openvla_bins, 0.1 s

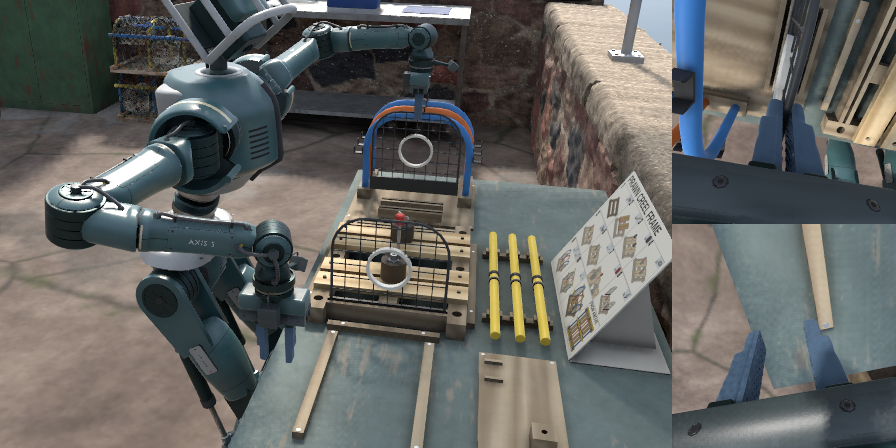R -101 219 1179, 0 91 42, 98 9 -18, 34. L 224 -299 1887, -1 90 44, -19 43 -88, 5. Base. Camera 826, 2 -90 -43

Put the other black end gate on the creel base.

128 128 128 128 128 128 78 126 134 114 128 128 128 0 128 128 128
